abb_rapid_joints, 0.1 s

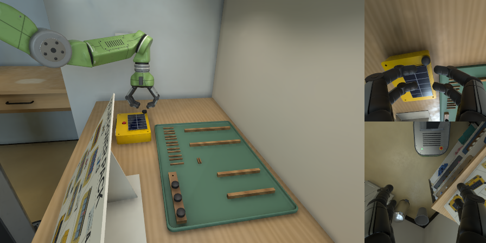R joints -20 -44 89 73 105 165 34, 377 -91 1057, 0 0 -100, 0 100 0, 126, tips 18 -74 147, 18 74 147, -18 74 147, -18 -74 147. L joints 88 5 34 57 142 126 -86, 123 625 876, 11 -11 -99, 70 71 0, 29, tips 18 23 131, 18 -23 130, -18 -22 130, -18 23 130. Torso joints 825. Base. Camera 743 175 1237, -58 65 -49, 73 68 5
T_ROB_R: MoveAbsJ [-19.5,-43.6,88.9,73.0,104.9,164.9,34.4], vmax, fine, tool0;
T_ROB_R: g_MoveTo 126.1;
T_ROB_R: Set_thumb [18.4,-73.9,146.7];
T_ROB_R: Set_index [18.4,73.7,146.7];
T_ROB_R: Set_middle [-18.4,73.7,146.7];
T_ROB_R: Set_ring [-18.4,-73.7,146.7];
T_ROB_L: MoveAbsJ [88.1,4.5,34.0,56.6,142.3,125.8,-86.2], vmax, fine, tool0;
T_ROB_L: g_MoveTo 29.5;
T_ROB_L: Set_thumb [18.4,22.7,130.8];
T_ROB_L: Set_index [18.4,-22.8,130.5];
T_ROB_L: Set_middle [-18.4,-22.4,130.4];
T_ROB_L: Set_ring [-18.4,22.5,130.2];
Set_torso [824.6];
Set_base [0.0,0.0,0.0];

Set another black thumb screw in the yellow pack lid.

T_ROB_R: Set_ring [-18.4,-73.6,146.7];
T_ROB_L: MoveAbsJ [88.1,4.8,34.1,56.4,142.0,126.3,-86.4], vmax, fine, tool0;
T_ROB_L: g_MoveTo 29.2;
T_ROB_L: Set_thumb [18.3,22.9,130.8];
T_ROB_L: Set_index [18.4,-23.1,130.3];
T_ROB_L: Set_middle [-18.4,-22.5,130.4];
T_ROB_L: Set_ring [-18.4,22.6,130.2];
Set_base [0.0,0.1,0.0];
